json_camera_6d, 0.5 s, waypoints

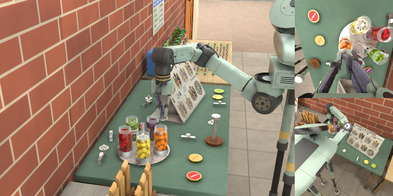R 65 60 1483, 2 91 40, -96 -9 26, 9. Base. Camera 848, -1 -92 -40
{"arm": {"position": [0.065, 0.060, 1.483], "rotation": [-0.273, 0.393, -0.878, -0.962, -0.092, 0.258], "gripper": 0.009}, "base": [0.000, 0.000, 0.000]}

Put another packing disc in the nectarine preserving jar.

{"arm": {"position": [0.056, 0.065, 1.472], "rotation": [-0.272, 0.388, -0.881, -0.962, -0.099, 0.254], "gripper": 0.000}, "base": [0.000, 0.000, 0.000]}
